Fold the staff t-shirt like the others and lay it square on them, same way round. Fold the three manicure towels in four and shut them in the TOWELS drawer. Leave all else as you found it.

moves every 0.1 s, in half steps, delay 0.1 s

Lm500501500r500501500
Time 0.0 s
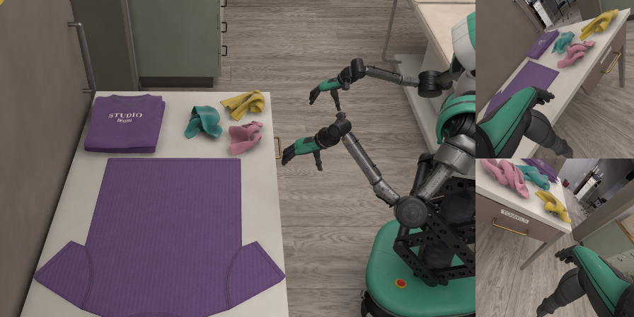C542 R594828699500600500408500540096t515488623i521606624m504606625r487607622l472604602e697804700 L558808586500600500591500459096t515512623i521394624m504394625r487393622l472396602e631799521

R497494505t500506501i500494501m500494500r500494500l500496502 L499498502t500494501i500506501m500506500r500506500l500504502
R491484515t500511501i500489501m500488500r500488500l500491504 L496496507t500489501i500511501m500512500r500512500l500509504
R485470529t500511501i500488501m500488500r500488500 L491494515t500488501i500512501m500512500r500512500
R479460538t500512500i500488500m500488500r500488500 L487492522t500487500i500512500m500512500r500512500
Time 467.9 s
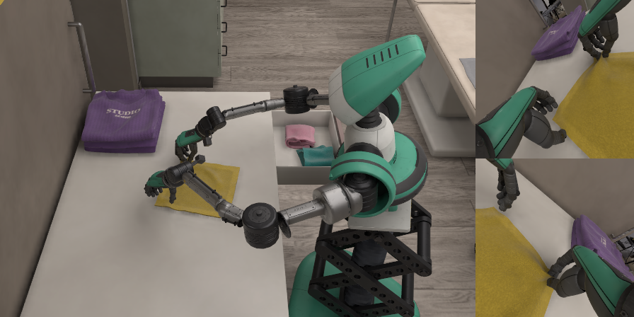C542 R455829615496600500400496509001t515536625i521551625m509553627r487547621l472549610e556789652 L441826564498600502574503433046t515484625i521423625m504423625r487423621l473420609e516771483

L507512496500472500500
L506510499500480500500
L502506500500490500500
hold
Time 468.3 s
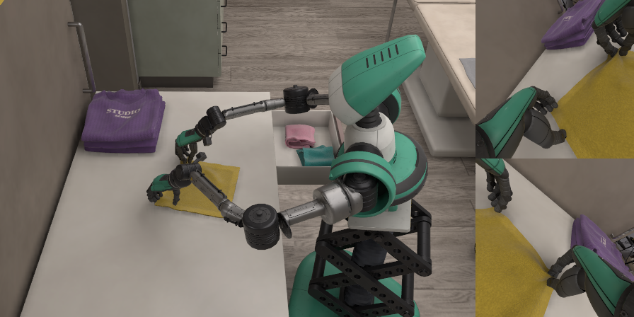C542 R455829615496600500400496509001t515536625i521551625m509553627r487547621l472549610e556789652 L443828564498600501586503449046t515484625i521423625m504423625r488423621l473420609e516771483

hold
L502498501
hold
hold
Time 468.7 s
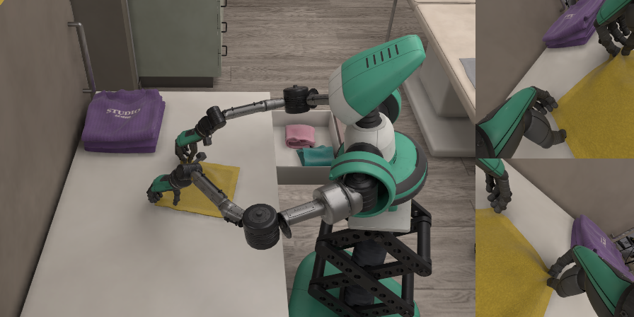C542 R455829615496600500400496509001t515536625i521551625m509553627r487547621l472549610e556789652 L443829564498600501587503450046t515484625i521423625m504423625r488423621l473420609e516771483

L501502504
L503506505
L503508505
L502506501
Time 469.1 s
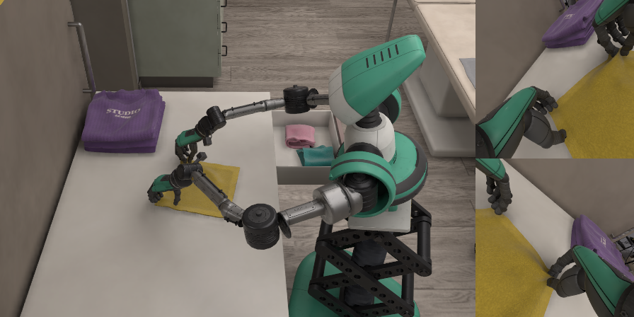C542 R455829615496600500400496509001t515536625i521551625m509553627r487547621l472549610e556789652 L443830564498600501587503450046t515484625i521423625m504423625r488423621l473420609e516771483

L500506500
L500508500
L500508500
L500508500
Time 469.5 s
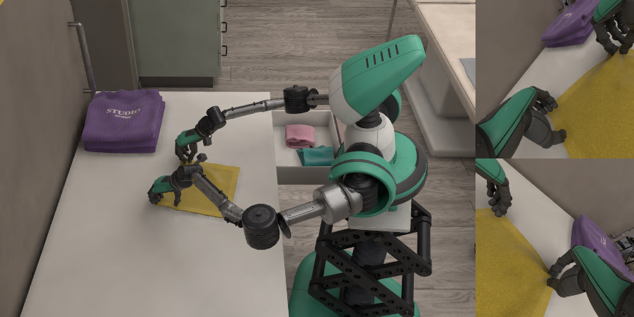C542 R455829615496600500400496509001t515536625i521551625m509553627r487547621l472549610e556789652 L443831565498600501587503450046t515484625i521423625m504423625r488423621l473420609e516772484

L500508500
L500508500
L500508500
hold
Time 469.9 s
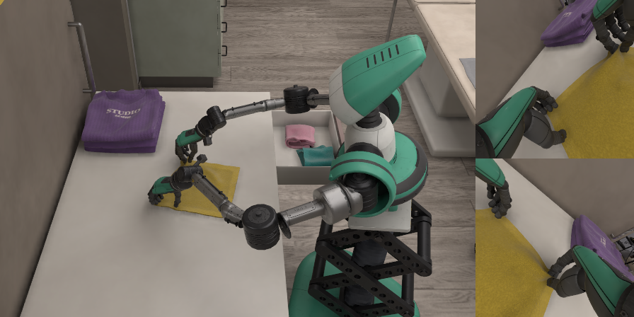C542 R455829615496600500400496509001t515536625i521551625m509553627r487547621l472549610e556789652 L443832565498600501587503450047t515484624i521423625m504423625r488423621l473420609e516773484

hold
L500508500500500498500
L500508500497500495500t500499500
hold
Li501500500
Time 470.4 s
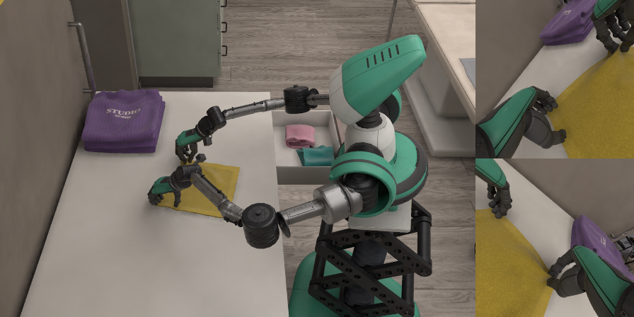C542 R455829615496600500400496509001t515536625i521551625m509553627r487547621l472549610e556789652 L443832565500600500587500450046t515484624i521423625m504423625r488423621l473420609e516773485

Lm500500501
Li501500500
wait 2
L501508498t500495500i500505500m500505500r500504500l500504500
L503508497
L505510497t500495500m500505500r500504500l500504500
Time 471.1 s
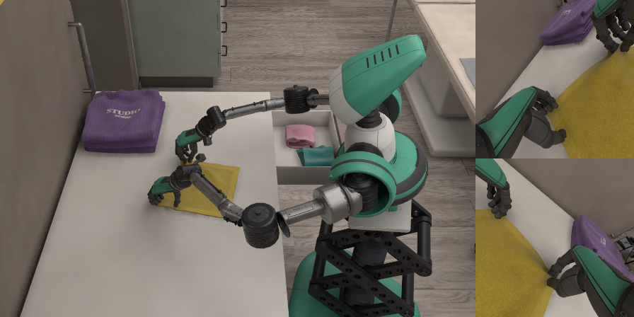C542 R455829615496600500400496509001t515536625i521551625m509553627r487547621l472549610e556789652 L443832565500600500587500450043t515483624i521425625m504425625r488425621l473422609e516773485

L505510497t500495500i500505500m500505500r500504500l500504500
L505508497m500505500r500504500l500504500
L505510497t500495500i500505500m500505500r500504500l500504500
L505510497t500495500i500505500m500505500r500504500l500505500
